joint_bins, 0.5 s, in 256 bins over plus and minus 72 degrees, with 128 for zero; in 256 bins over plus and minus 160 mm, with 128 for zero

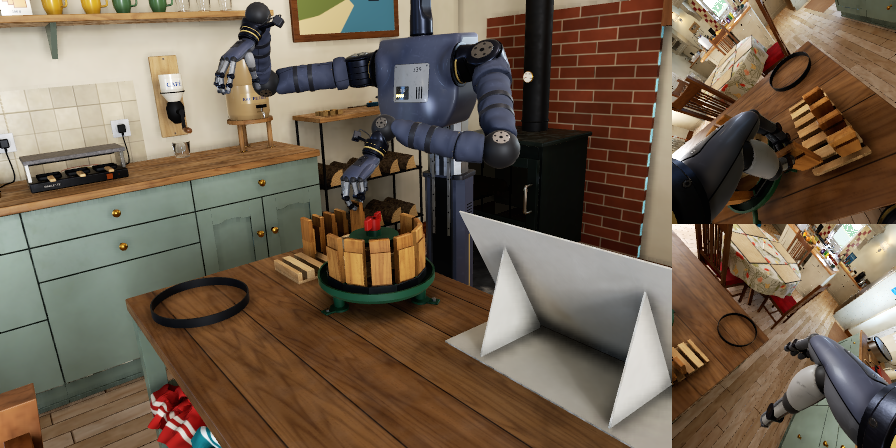R joints 80 56 -42 108 -111 103 -142, 531 -303 494, 0 0 -100, 100 0 0, 96, tips 15 -12 123, 21 106 124, 4 106 125, -13 107 122, -28 104 102. L joints 47 28 -72 118 20 -87 65, 463 27 170, 1 0 -100, -98 22 -1, 7, tips 15 -35 124, 24 -57 126, 7 -58 125, -10 -40 60, -21 -39 55. Torso joints 789. Base. Camera 1549 895 560, -72 -63 -30, -64 77 -7

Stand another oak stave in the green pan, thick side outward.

128 128 128 128 128 128 128 255 128 128 128 128 128 128 128 128 128 128 128 128 128 128 128 129 144 144 133 135 115 138 0 128 128 128 128 128 128 128 128 128 128 127 127 127 128 126 129 128 128 128
